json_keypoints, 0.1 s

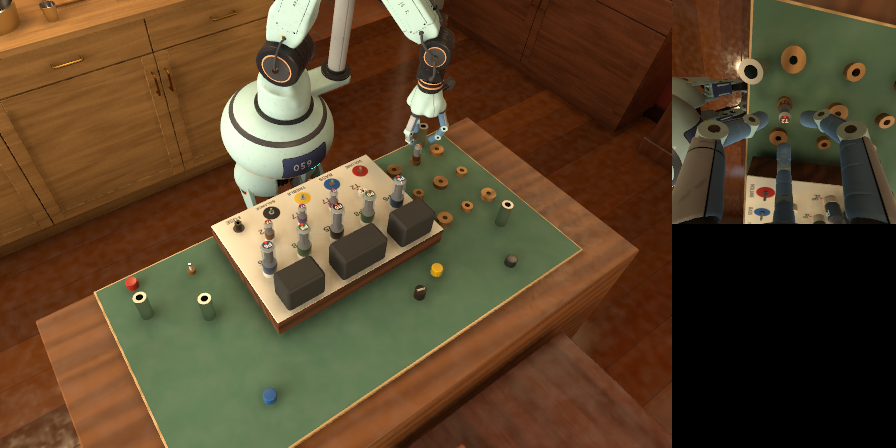R 283 211 105, 0 0 -100, 94 -34 0, 42, tips 0 -29 147, 26 15 147, -25 14 147. Base. Camera 1014 -583 999, -52 38 -77, 57 82 3
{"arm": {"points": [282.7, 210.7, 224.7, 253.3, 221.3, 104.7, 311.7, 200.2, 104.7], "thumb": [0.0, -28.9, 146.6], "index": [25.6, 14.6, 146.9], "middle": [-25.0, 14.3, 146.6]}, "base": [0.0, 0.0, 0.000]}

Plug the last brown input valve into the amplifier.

{"arm": {"points": [283.2, 211.4, 199.0, 265.2, 217.8, 79.1, 300.5, 205.0, 79.0], "thumb": [0.0, -16.0, 146.7], "index": [13.5, 7.8, 147.0], "middle": [-13.9, 8.0, 146.7]}, "base": [-0.1, 0.0, 0.000]}
